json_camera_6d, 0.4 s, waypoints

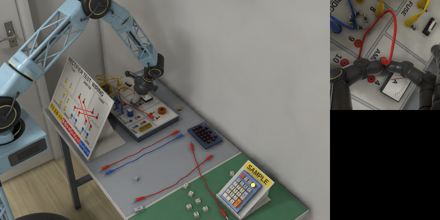R -143 -60 2070, -36 49 79, 34 -72 60, 5, tips 0 -16 157, 30 95 176, 0 12 162, -30 95 176. Base. Camera 1358, 1 -76 -65
{"arm": {"position": [-0.143, -0.060, 2.070], "rotation": [-0.870, -0.483, -0.094, 0.337, -0.724, 0.601], "gripper": 0.005, "thumb": [0.000, -0.016, 0.157], "index": [0.030, 0.095, 0.176], "middle": [0.000, 0.012, 0.162], "ring": [-0.030, 0.095, 0.176]}, "base": [0.000, 0.000, 0.000]}

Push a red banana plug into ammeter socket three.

{"arm": {"position": [-0.125, -0.071, 2.042], "rotation": [-0.869, -0.486, -0.098, 0.338, -0.725, 0.600], "gripper": 0.022, "thumb": [0.000, -0.023, 0.157], "index": [0.030, 0.113, 0.166], "middle": [0.000, 0.021, 0.161], "ring": [-0.030, 0.111, 0.167]}, "base": [0.000, 0.000, -0.001]}
